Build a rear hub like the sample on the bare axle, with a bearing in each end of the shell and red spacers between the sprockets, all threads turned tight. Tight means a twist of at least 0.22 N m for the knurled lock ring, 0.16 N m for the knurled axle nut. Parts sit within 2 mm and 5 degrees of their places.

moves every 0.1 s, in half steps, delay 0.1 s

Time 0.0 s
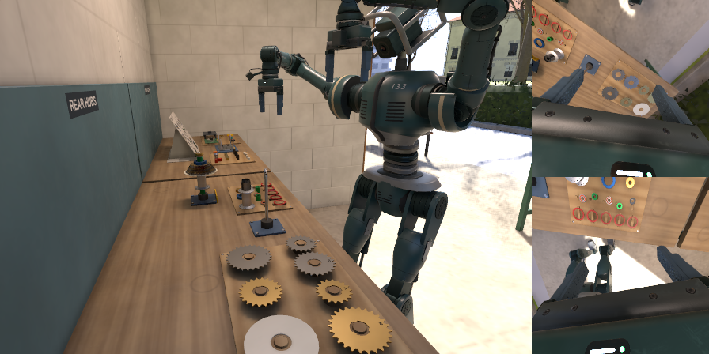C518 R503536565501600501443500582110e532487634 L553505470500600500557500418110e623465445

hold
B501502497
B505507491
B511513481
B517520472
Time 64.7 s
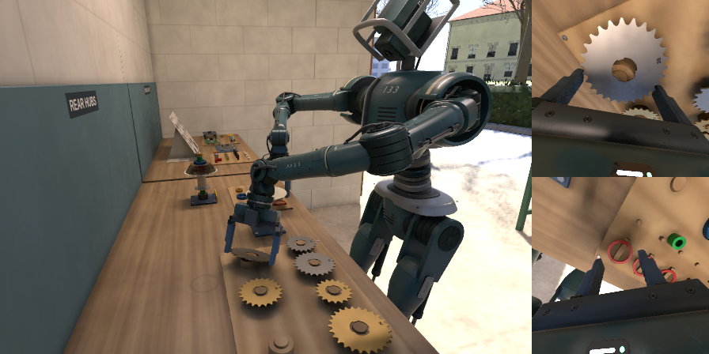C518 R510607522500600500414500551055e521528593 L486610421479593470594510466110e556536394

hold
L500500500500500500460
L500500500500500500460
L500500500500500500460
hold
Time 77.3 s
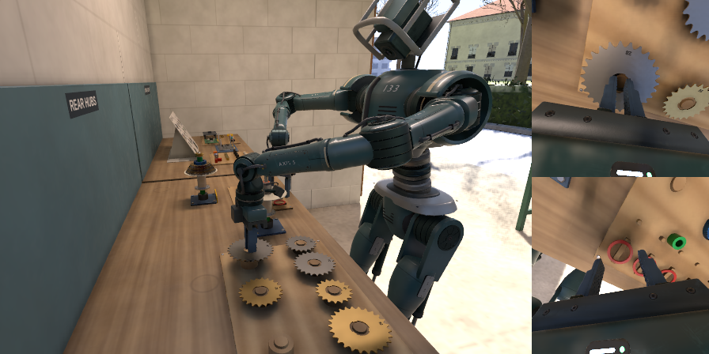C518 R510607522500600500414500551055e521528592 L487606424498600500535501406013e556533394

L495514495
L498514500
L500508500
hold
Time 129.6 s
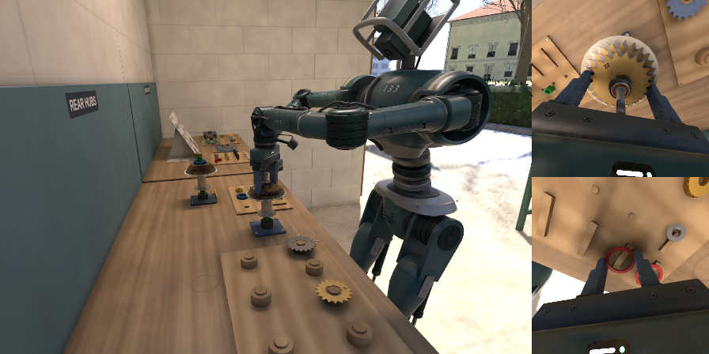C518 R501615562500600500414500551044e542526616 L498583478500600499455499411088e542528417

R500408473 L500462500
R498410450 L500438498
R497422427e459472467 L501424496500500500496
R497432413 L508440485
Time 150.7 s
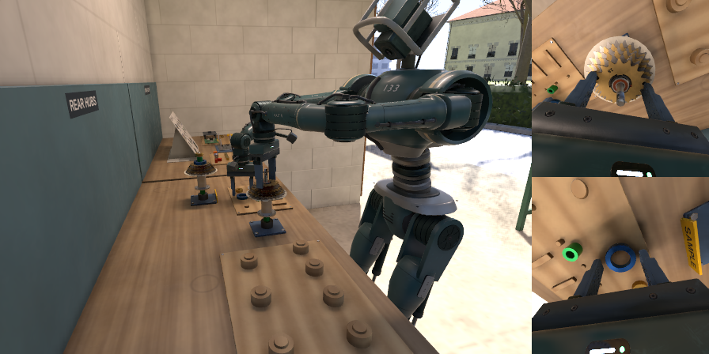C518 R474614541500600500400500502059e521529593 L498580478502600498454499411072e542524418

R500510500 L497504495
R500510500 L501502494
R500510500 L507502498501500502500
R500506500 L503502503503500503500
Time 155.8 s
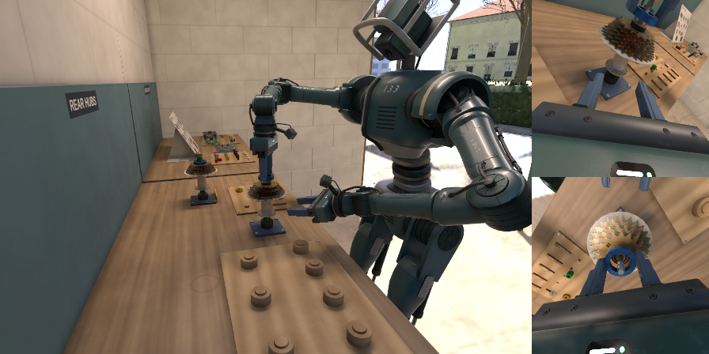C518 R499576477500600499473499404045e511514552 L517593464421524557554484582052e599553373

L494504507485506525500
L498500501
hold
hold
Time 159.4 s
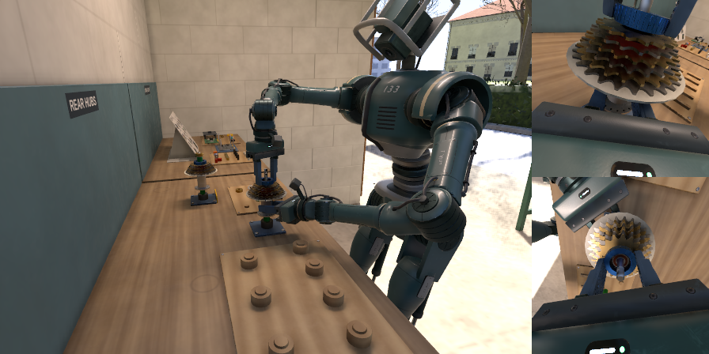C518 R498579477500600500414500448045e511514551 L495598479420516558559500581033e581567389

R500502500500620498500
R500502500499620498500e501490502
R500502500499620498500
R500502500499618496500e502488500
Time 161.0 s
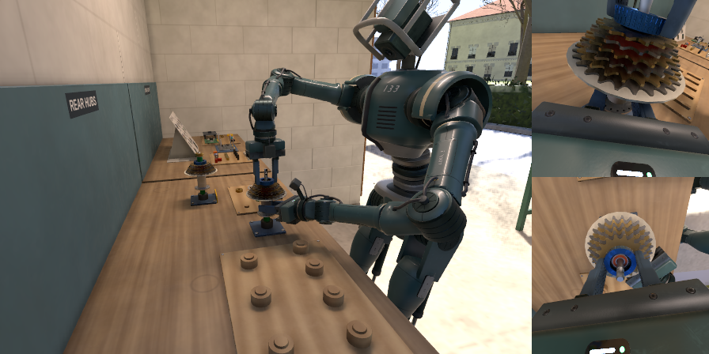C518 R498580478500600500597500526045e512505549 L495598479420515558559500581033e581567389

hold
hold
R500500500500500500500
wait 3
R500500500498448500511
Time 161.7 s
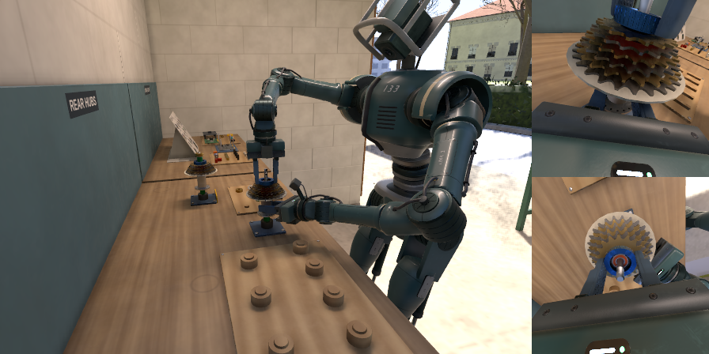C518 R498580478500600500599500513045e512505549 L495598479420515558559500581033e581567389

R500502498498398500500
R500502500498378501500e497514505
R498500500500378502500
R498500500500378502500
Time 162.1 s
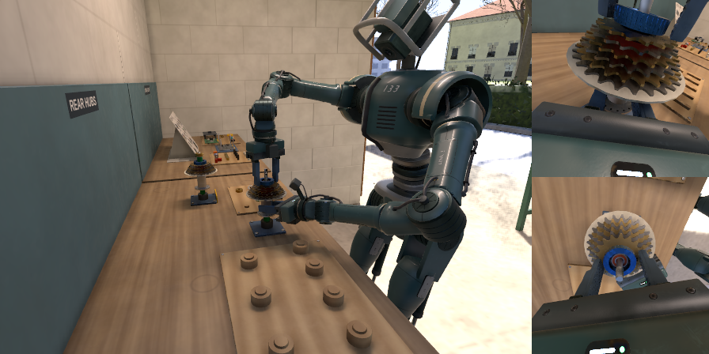C518 R499580477501600499576500565056e512507550 L495598479420515558559500581033e581567389

R498502500500378502500e497514503
R500502502500378502500
R500500500500378502500e498508500
R500500500500378500500
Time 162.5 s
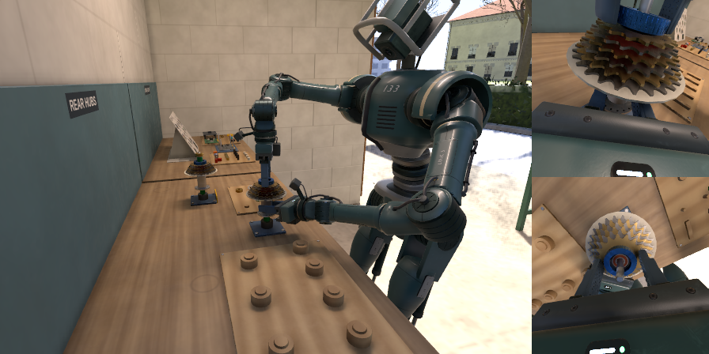C518 R499580477500600499498501600056e511510550 L495598479420515558559500581033e581567389

R498500500500376500500
R498502501500376502500e499508504
R498500500500378502500
R500500500500378502500
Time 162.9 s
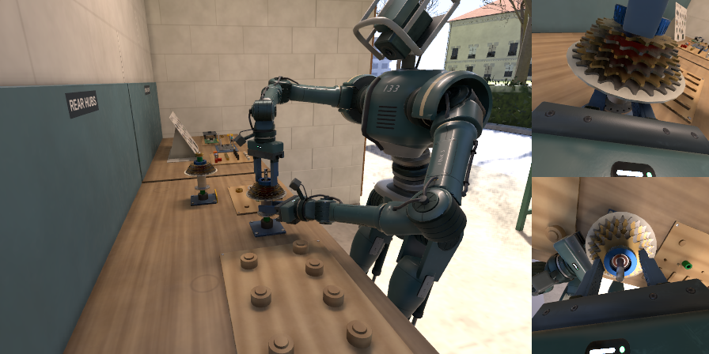C518 R498580477501600499421501561056e511513551 L495598479420515558559500581033e581567389

R500500500500378502500e499510504
R500502502500378502500
R500500500500376502500e500506502
R500502498500376500500
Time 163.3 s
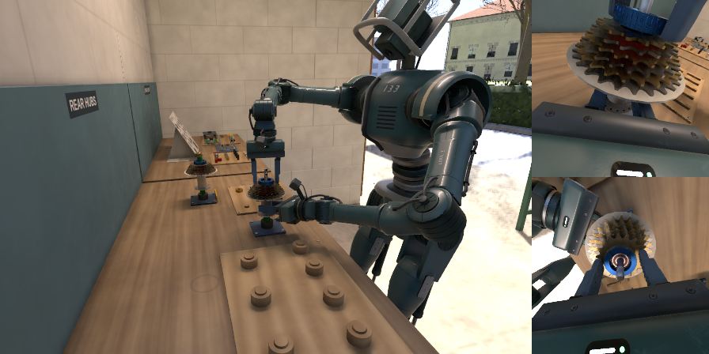C518 R498580477500600499403500478056e510515551 L495598479420515558559500581033e581567389

R498500500500378502500e500502500
R500500500500378502500
R500500500500378502500
R500502500500376502500e500506502
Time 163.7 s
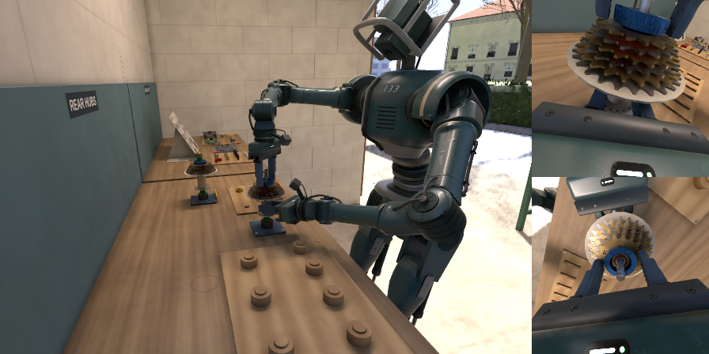C518 R499580477500600499456500410056e510516552 L495598479420515558559500581033e581567389

R498502500500378502500
R498500500500378502500
R500500500500378500500e500504500
R500500500500376500500
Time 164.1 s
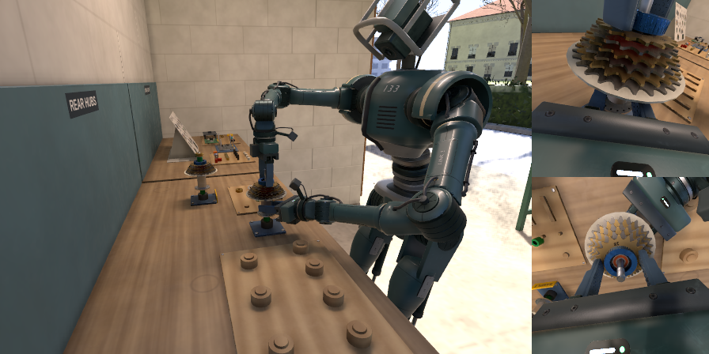C518 R499580477500600499542499409056e510518552 L495598479420515558559500581033e581567389

R500500500500384502477
R498500500500426502500
hold
hold
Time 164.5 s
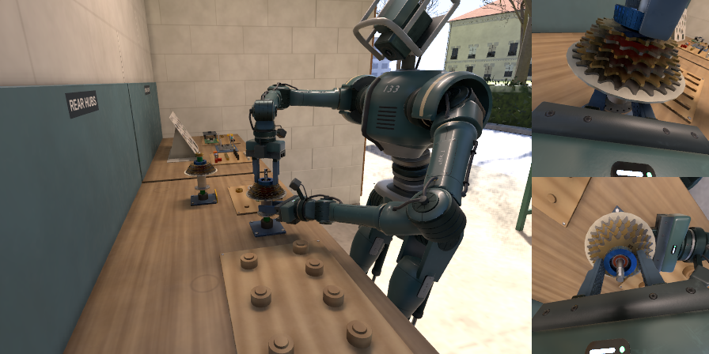C518 R499580477500600500593500463047e510519552 L495598479420515558559500581033e581567389

R500502500500508500500
R500502500500550498500e500490498
R500502500500596498500
R500502500500618498500
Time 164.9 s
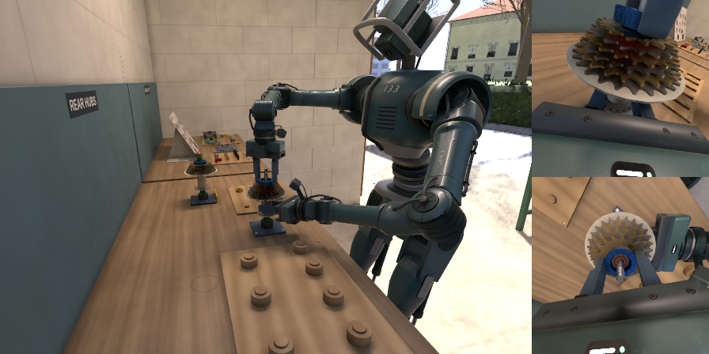C518 R499580477500600500588500452046e510518552 L495598479420515558559500581033e581567389

R500500500500622498500e500498500
R500500500500624498500
R498500500500624498500e501490502
R498500500500622498500
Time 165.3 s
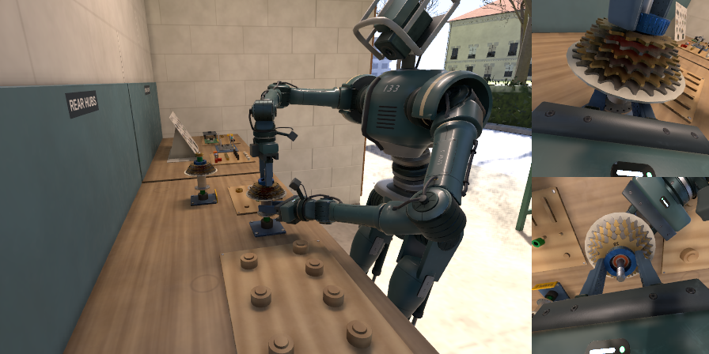C518 R499580477501600500519500402046e510517551 L495598479420516558559500581033e581567389

R498500500500624498500
R500500500500624498500e500490498
R500500502500624498500
R500500502502624499500
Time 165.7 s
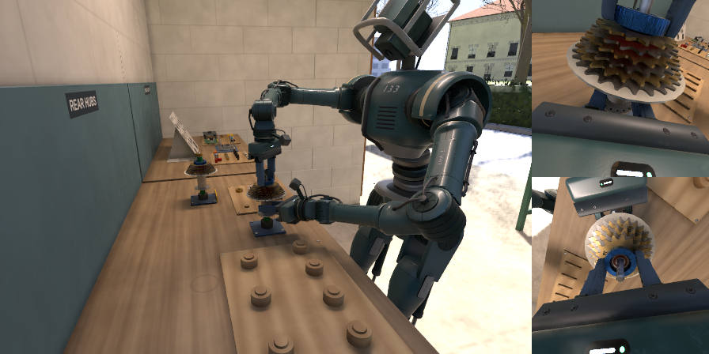C518 R499580477501600499436500423046e510516551 L495598479420516558559500581033e581567389

R500500502502624499500e501492496
R500500500500622498500
R500500500500622498500e501490496
R500500500501624496500
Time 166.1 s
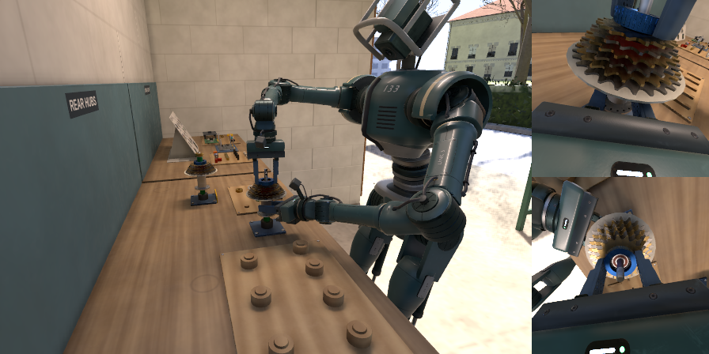C518 R498580477500600499400500501046e511514551 L495598479420516558559500581033e581567389

R500500500501624496500e502486499
R502500500499624498500
R502500500499624498500
R500500500499622498500e502488500
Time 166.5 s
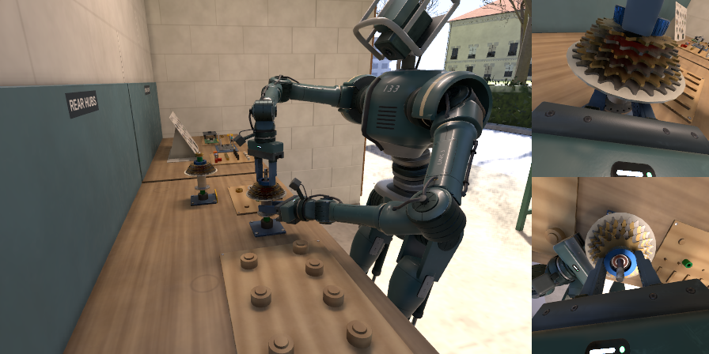C518 R498580477500600500438500579046e511511550 L495598479420516558559500581033e581567389

R500500500499622498500
R500500500500624498500
R500500498500624498500
R500500498500624498500e503486497
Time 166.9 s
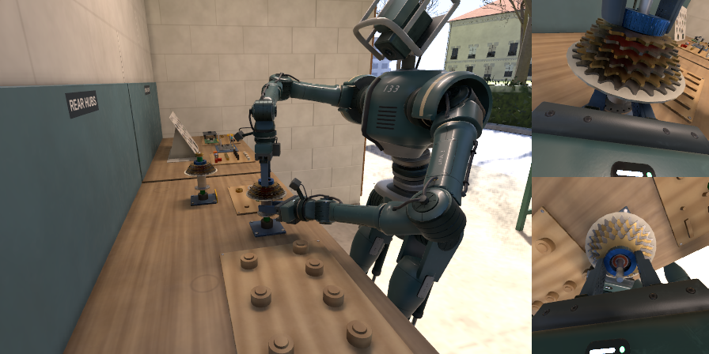C518 R498580477500600500522500597046e511510550 L495598479420515558559500581033e581567389

R500500498499624498500
R500500498499622498500e503482495
R500500498500614498500
R502500499500574498500
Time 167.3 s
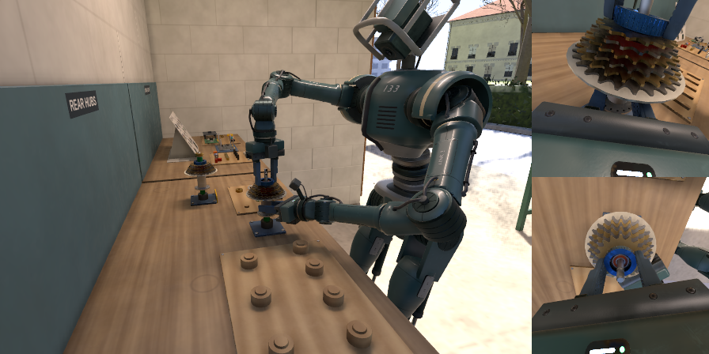C518 R498580477500600500590500544046e512507549 L495598479420515558559500581033e581567389

hold
hold
R500500500499500498500
hold
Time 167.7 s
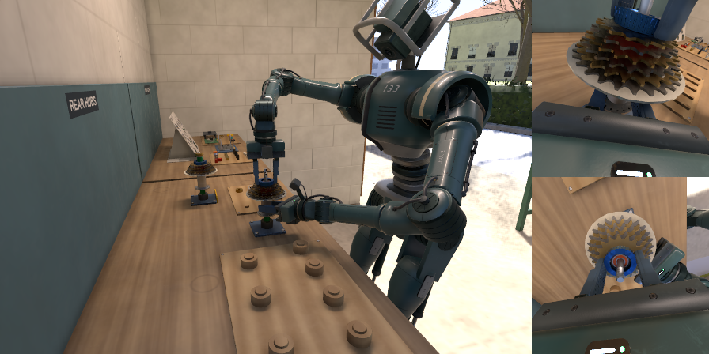C518 R498580477500600500599500512046e512505549 L495598479420515558559500581033e581567389

R500500498500492498510
R500500498500450500500
R500500500500406500500e499508506
R500500502500382500500
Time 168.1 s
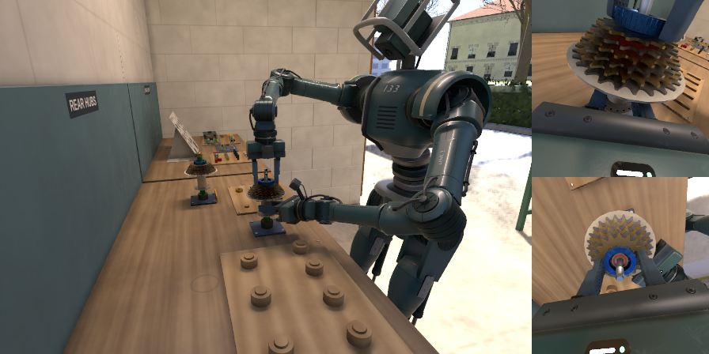C518 R499580477500600500597500526056e512506549 L495598479420515558559500581033e581567389

R500500500500378500500
R500500500500376500500e497514503
R498500501500376502500
R498500501500376502500
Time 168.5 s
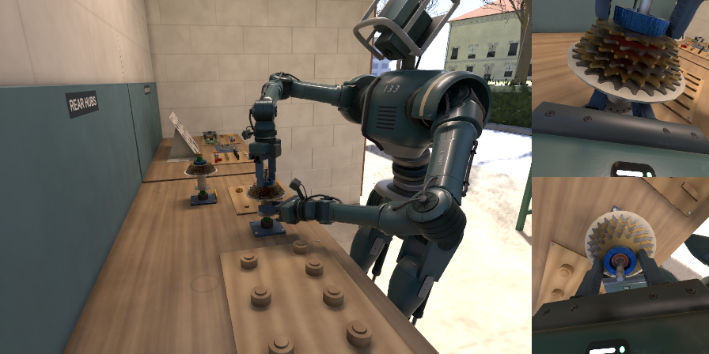C518 R499580477501600500543500590056e511509550 L495598479420515558559500581033e581567389

R500502500500378500500e499510504
R500500500500378500500
R500500500500376502500
R498502500500376502500e499508504
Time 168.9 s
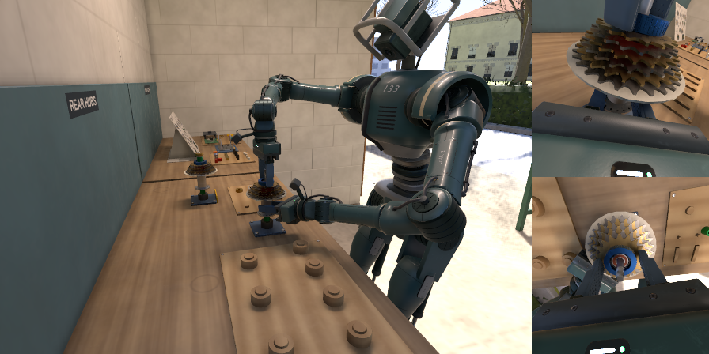C518 R499580477501600500457501590056e511511550 L495598479420515558559500581033e581567389

R498502500500378502500
R500500500500378502500
R500500500500378500500e500508502
R500500500500376500500
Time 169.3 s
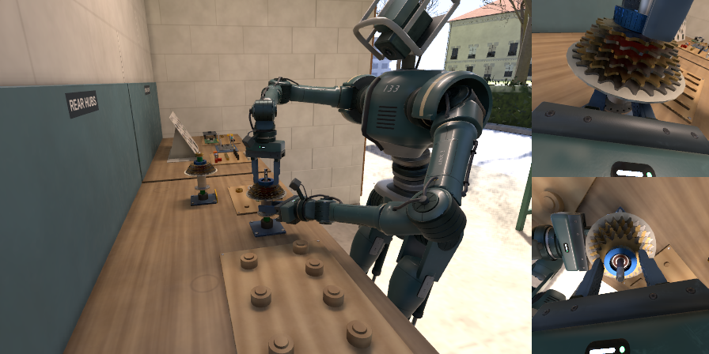C518 R498580477500600499406500534056e511514551 L495598479420515558559500581033e581567389

R498500500500376502500
R500502500500376502500e500506502
R500502500500376502500
R500500500500378502500
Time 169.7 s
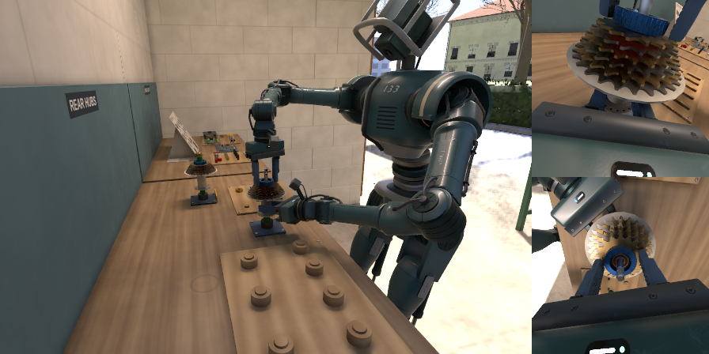C518 R499580477501600499421500438056e510516551 L495598479420515558559500581033e581567389

R500500502500378502500e500504502
R498500500500376502500
R498500500500376502500
R500502500500376500500e500502500
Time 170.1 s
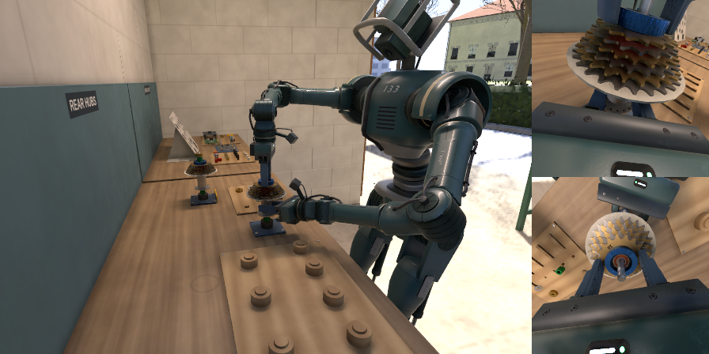C518 R498580477500600500498500400056e510517552 L495598479420515558559500581033e581567389

R500500500500378500500
R498500500500378502500
R500500500500386502478
R500500500500426500500e500500500
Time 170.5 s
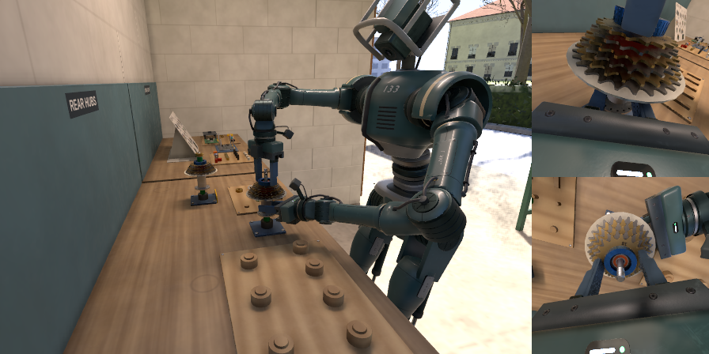C518 R498580477500600500576500436056e510518551 L495598479420515558559500581033e581567389

R500502500500470500500
hold
R498502500500508500500
R498502500500550498500
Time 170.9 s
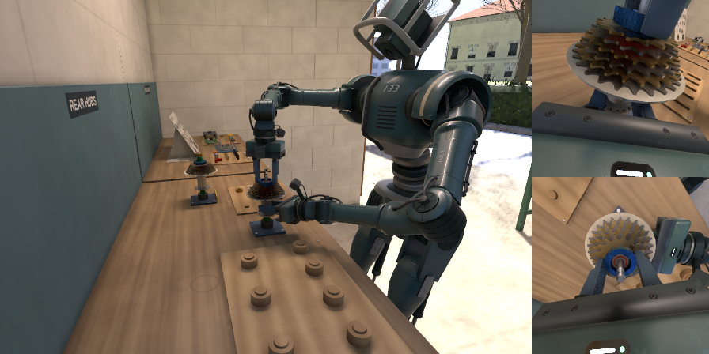C518 R499580477500600500594500465046e510518552 L495598479420515558559500581033e581567389

R500502500500596498500
R500502500500618498500e500490498
R500500500500622498500
R498500500500624498500
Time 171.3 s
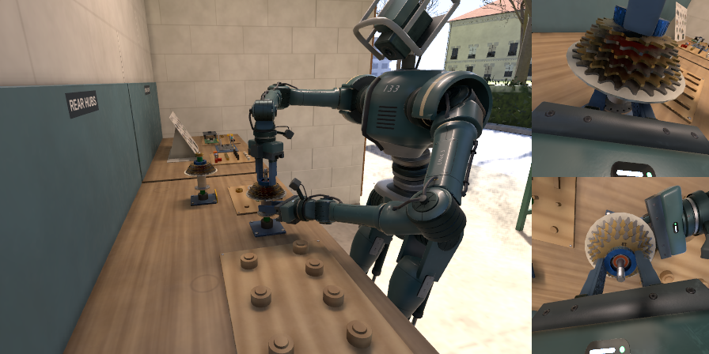C518 R499580477500600500560500420046e510517552 L495598479420516558559500581033e581567389

R498500500500624498500
R498500500500624498500e500492498
R498500500500624498500
R498500501500624498500
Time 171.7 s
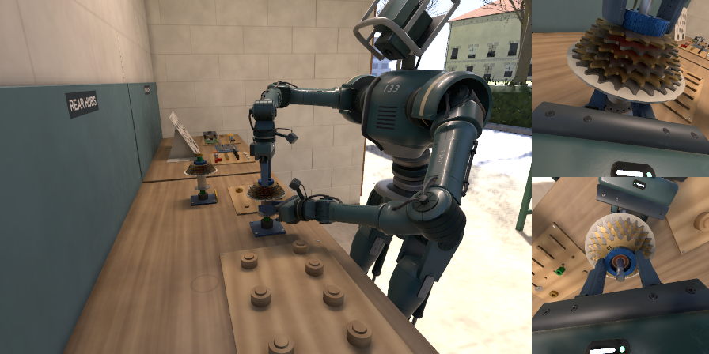C518 R499580477501600500475500403046e510516551 L495598479420516558559500581033e581567389

R500500502500622498500e500492498
R500500502500622498500
R500500502502624499500
R500500502501624496500e501490496
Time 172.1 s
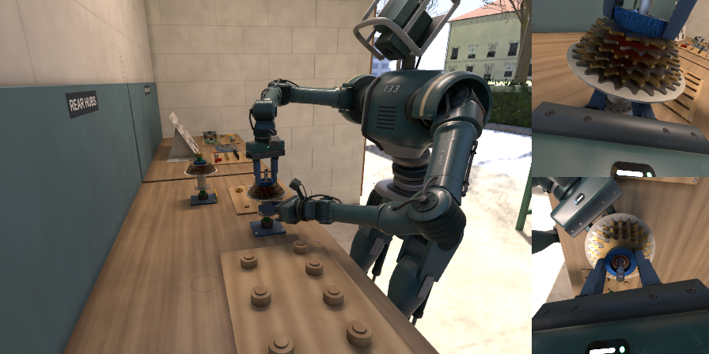C518 R498580477500600499409499458046e510515551 L495598479420516558559500581033e581567389

R500500502501624496500
R501500502501624496500
R501500502501624496500e501490496
R501500502499622496500
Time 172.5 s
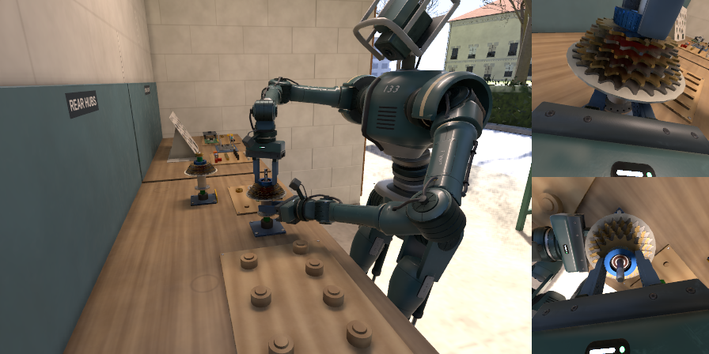C518 R498580477499600500406499534046e511513551 L495598479420516558559500581033e581567389

R502500500499622496500e502488500
R502500500499624496500
R502500500499624498500
R502500499499624498500e502488500
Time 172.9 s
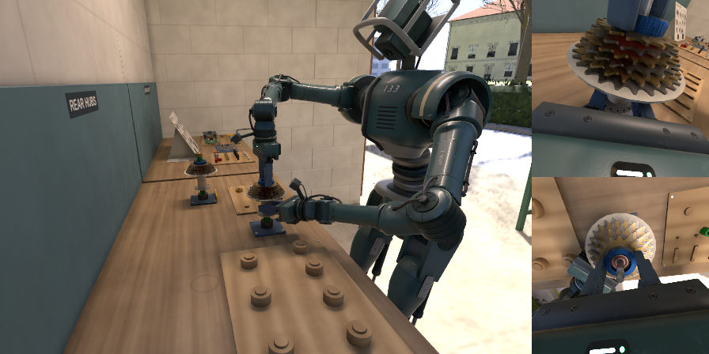C518 R498580477500600501478499598046e511511550 L495598479420515558559500581033e581567389

R502500499499624498500
R502500499499622498500
R502500499499622498500e503484497
R502500499499624498500
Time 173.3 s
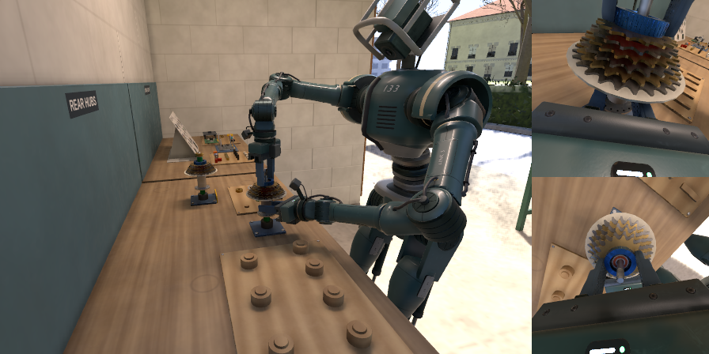C518 R498580478500600500562499578046e511509550 L495598479420515558559500581033e581567389

R502498499498616500500
R500498498500574500500
hold
hold
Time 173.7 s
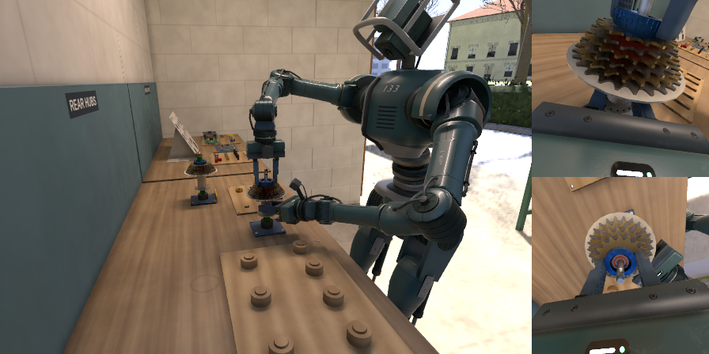C518 R498580478500600500599500514046e512506549 L495598479420515558559500581033e582567389

R500498498498500500500
hold
R500498498498492500510
R500498498500450500500e500502500
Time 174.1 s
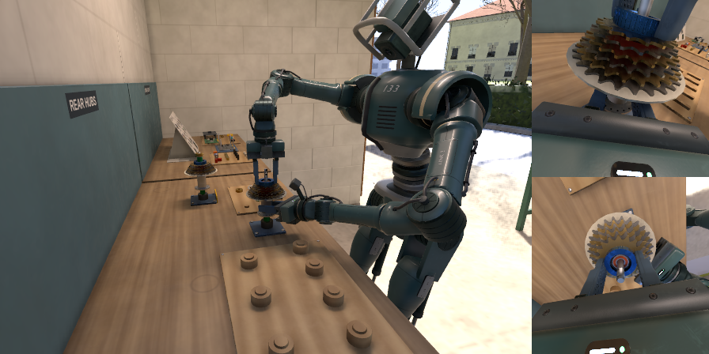C518 R498580478500600500599500512046e512506549 L495598479420515558559500581033e581567389

R500500500500404500500
R498502500500382500500e498512501
R498502501500378502500
R500500500500376502500
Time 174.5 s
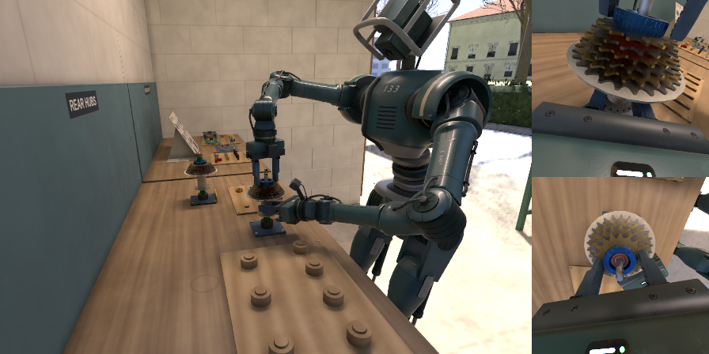C518 R499580477501600500578500563056e512508549 L495598479420515558559500581033e581567389

R500500500500376500500e498514501
R498502500500378500500
R498502500498378501500e499508506
R500500502500376502500
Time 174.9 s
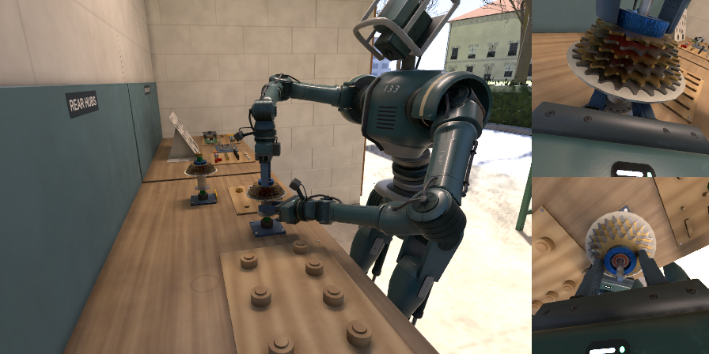C518 R499580477501600500500500600056e511511550 L495598479420515558559500581033e581567389

R500500502500376502500
R500502500500378500500e499510504
R500502500500378500500
R500500500500376502500
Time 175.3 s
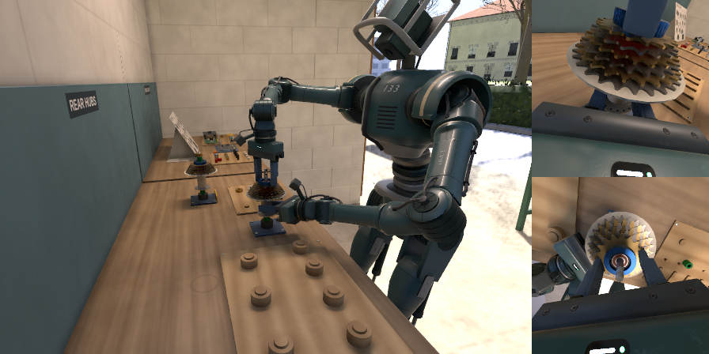C518 R499580477501600499422501563056e511513551 L495598479420515558559500581033e581567389

R500500500500376502500e500506502
R498500500500378502500
R499500498500378502500
R500500500500376502500e500506502
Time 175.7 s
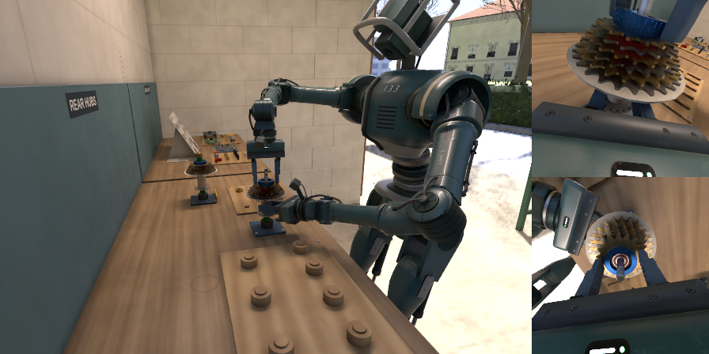C518 R499580477501600500402500479056e511515551 L495598479420515558559500581033e581567389

R500500502500376502500
R500500500500376502500
R500502500500376500500e500502500
R498502500500378500500
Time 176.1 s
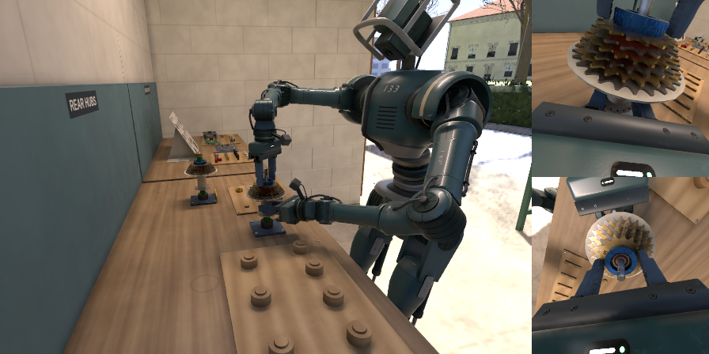C518 R499580477500600499456500410056e510517552 L495598479420515558559500581033e581567389

R498500500500378502500
R500500500500378502500
R500500500500376502500e500500500
R500500500498376501500
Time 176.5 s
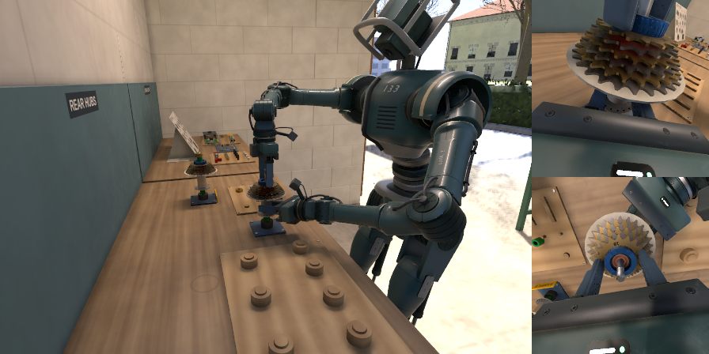C518 R499580477500600500541500409056e510518551 L495598479420515558559500581033e581567389

R500500500498384500478
R498502501500426500500
R498502500
hold
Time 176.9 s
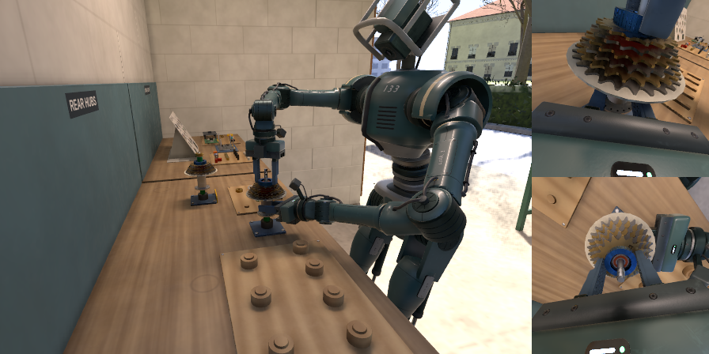C518 R499580477501600499593499462047e510519552 L495598479420515558559500581033e581567389

R498502500500508500500
R498502500500550500500e500490498
R499502498500596500500
R499502498502618500500
